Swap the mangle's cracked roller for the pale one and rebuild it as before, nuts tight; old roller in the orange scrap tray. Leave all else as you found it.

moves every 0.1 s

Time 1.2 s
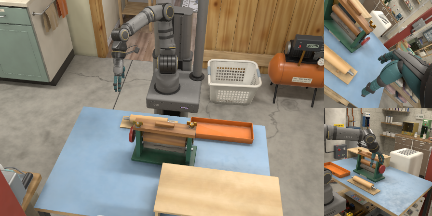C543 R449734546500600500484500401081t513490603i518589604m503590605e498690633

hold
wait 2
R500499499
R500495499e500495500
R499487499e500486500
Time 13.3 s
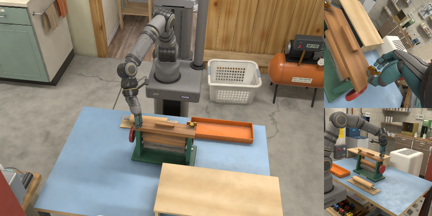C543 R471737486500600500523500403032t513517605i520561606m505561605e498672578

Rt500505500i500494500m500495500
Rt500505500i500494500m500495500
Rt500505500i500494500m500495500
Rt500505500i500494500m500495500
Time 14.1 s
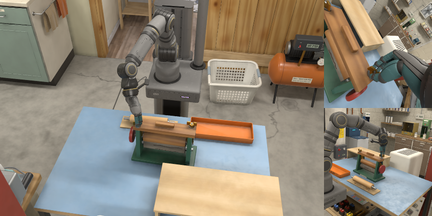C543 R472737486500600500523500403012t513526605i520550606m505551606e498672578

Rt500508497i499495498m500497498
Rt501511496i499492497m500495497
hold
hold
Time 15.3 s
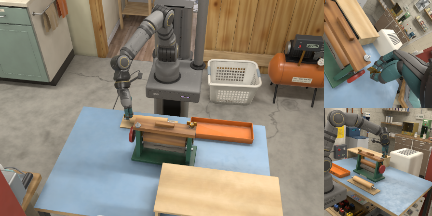C543 R460736496500600500512500401010t512527604i521549606m506551605e496670584

R451544541501514500500
R452548540501513500500
R454552538501513501500
R457556536500512501500
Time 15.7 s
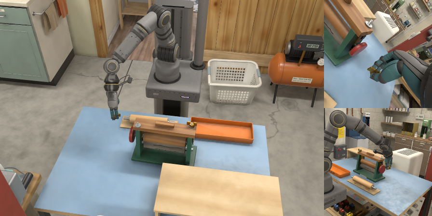C543 R444752510500600501497501400010t512527604i521549606m506551605e492670584

R461560532500511501500t503511497i498494498
R466564529500510500500e474518478
R474564522501507500500
R482561516501505501500
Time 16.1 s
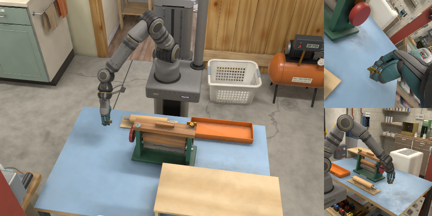C543 R432773520500600501485501401010t513527605i520549606m506551605e483676577

R490548509500503501500
R495534504
R498519501
R500508500
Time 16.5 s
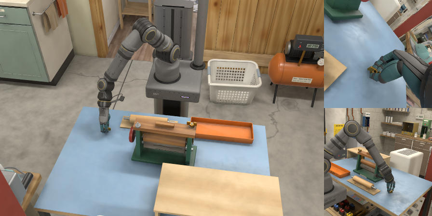C543 R429787522500600501483501402010t514527605i520549606m506551605e477682573

hold
hold
hold
hold
hold
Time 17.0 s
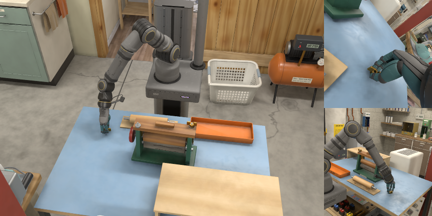C543 R429787522499600501483501402010t514527605i520549606m506551605e477682573

hold
R500500499
hold
hold
Rt501506498i499497499m500498499
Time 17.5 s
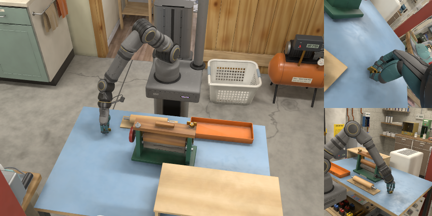C543 R429787522499600501483501402011t514527605i520549606m506551605e477682573

Rt501500500i500500501m500499500
Rt500499500i500501500m500501500
Rt500499500i500501500m500502500
Rt500498500i500502499m500503500
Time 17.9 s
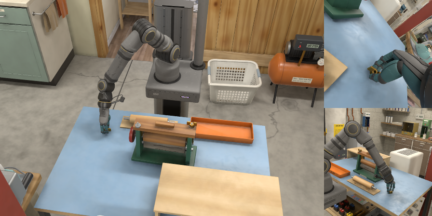C543 R429787522499600501483501402014t514525605i521551606m506552605e477682573

Rt500497500i500503500m500503500
R500500500t500492500i500510500m500508500
Rt500488500i500514500m500513500
Rt499491499m500510500
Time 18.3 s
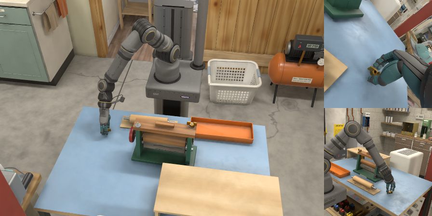C543 R429787522499600501483501402034t513516605i521562606m506563605e477682573

hold
hold
Rt500499500
R500493500
R500480500
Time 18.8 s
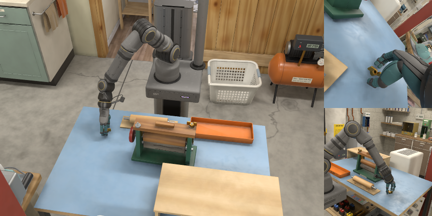C543 R429787522499600501483501402041t513513604i521566606m506566605e477682573

R504461498
R509444496
R518433493
R528430489
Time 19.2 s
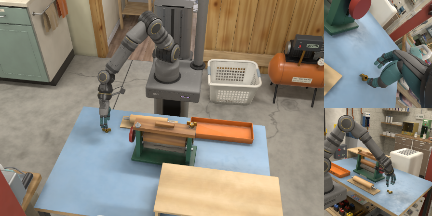C543 R432771521499600500483500402041t513513604i521566606m506566605e485674579

R538433485
R547439481
R555446479
R560453476500501499500
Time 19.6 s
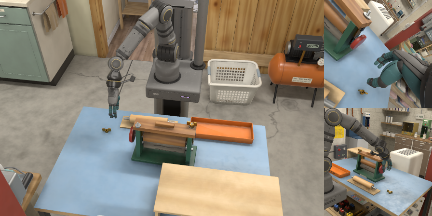C543 R444751516499600501483500402041t513513604i521566606m506566605e496667592

R564460475
R567465473
R570470472
R571474471
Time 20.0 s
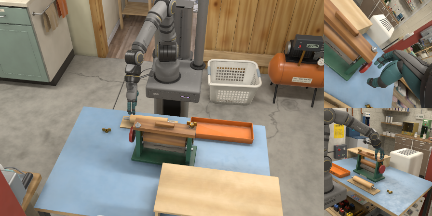C543 R466738507499600501482500402041t513513604i521566606m506566605e500665601

R573479471
R573483470
R574487470
R575490470499501499500
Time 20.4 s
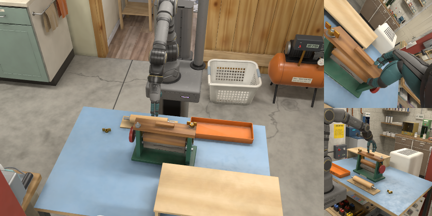C543 R494730496499600501482501402041t513513604i521566606m506566605e503666598

R575493471
R573497472
R564502475
R551507480
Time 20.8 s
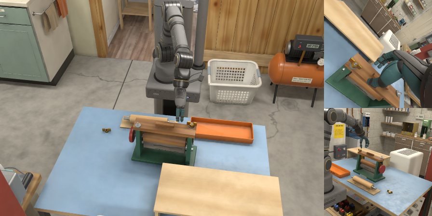C543 R518729487500600500481500402041t513513604i521566606m506566605e508668589

R534508486
hold
hold
hold
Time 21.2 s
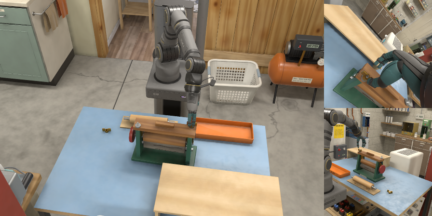C543 R527731483500600500481500402041t513513604i521566606m506566605e511670584

R499500500
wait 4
R498499500
hold
hold
hold
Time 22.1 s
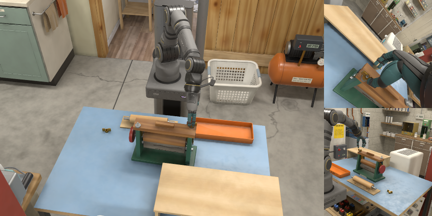C543 R527731483500600500481500402041t513513604i521566606m506566605e511669585

R499506500500501500500
R499512500
R499517500
R497516500
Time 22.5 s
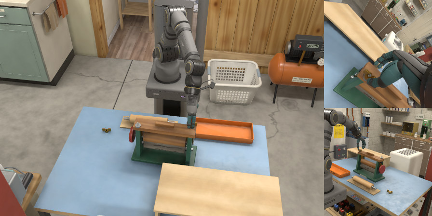C543 R527734483500600500480500402041t513513604i521566606m506566605e511670584

R489510497
R480505492
R479501482
R484500475
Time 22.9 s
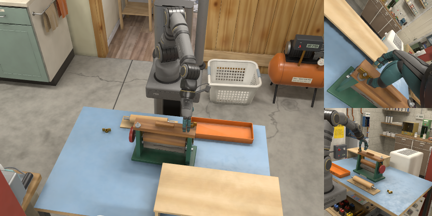C543 R522737480500600500480500402043t513510604i521566606m506566605e510670582

R499499472t500501500
R512500474
R524500485t500505500
R530499499t501505500
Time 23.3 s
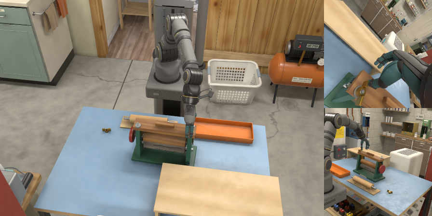C543 R524737473500600500481500402043t511510604i521566606m506566605e512674575

R526499515t502505500
R516499526t503503500
R499500530t503501500
R485500528t503498501
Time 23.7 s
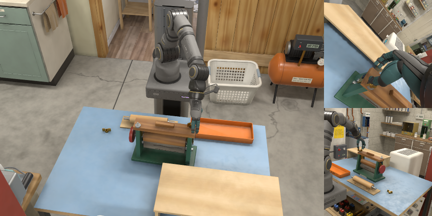C543 R530737480500600500481500402034t513519604i521566606m506566605e513672580

R473500516t502495501
R468500501t500493501
R472499485t498494500
R481500474t495495500
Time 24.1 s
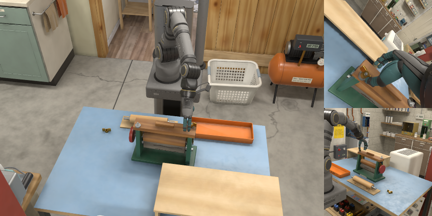C543 R522737481500600500480500402043t517510605i521566606m506566605e510670583

R497500470t494499500
R512500472t494503500
R524499484t497505500
R530499498t500507500
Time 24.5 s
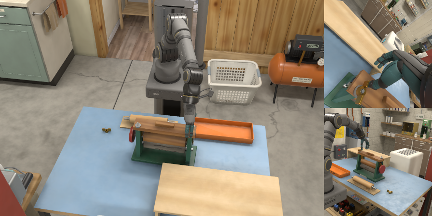C543 R526737473500600500480500402045t508509604i521566606m506566605e512674575

R525499514t503507500
R517499525
R501499530t505502500
R486500528t505498500
